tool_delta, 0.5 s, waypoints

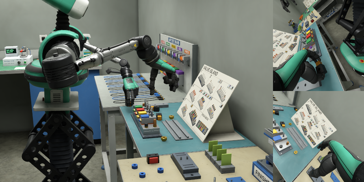R 97 328 1290, 1 100 0, 86 -1 51, 82, tips 15 -2 124, 24 95 126, 7 95 125, -10 40 66, -21 39 59. L -54 529 1817, 1 100 0, -31 0 95, 42, tips 15 -18 124, 24 -75 125, 6 -75 125, -10 -40 60, -21 -39 54. Base. Camera 582, -1 25 97, 100 2 0

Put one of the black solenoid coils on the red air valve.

R500500500500500500501t500499500i500500500m500500500l500500500 L490446428500501461485t502471492i499515496m499515495r500499498l500498497 B500500500
